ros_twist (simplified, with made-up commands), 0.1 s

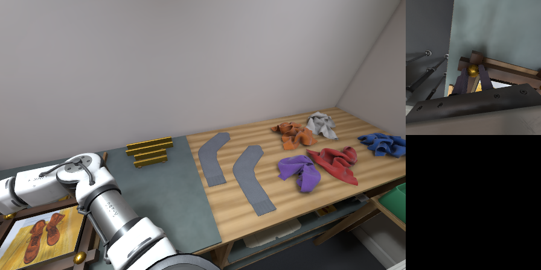R 454 529 906, 0 -1 -100, 88 47 -1, 25. Base. Camera 252 -25 1426, 74 -23 -64, -30 -96 0

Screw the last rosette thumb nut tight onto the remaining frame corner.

twist: {linear: {x: 0.000, y: 0.000, z: 0.000}, angular: {x: 0.01, y: -0.02, z: -2.21}}
gripper: {position: 0.000}
cmd_vel: {linear: {x: 0.000, y: 0.000}, angular: {z: 0.00}}
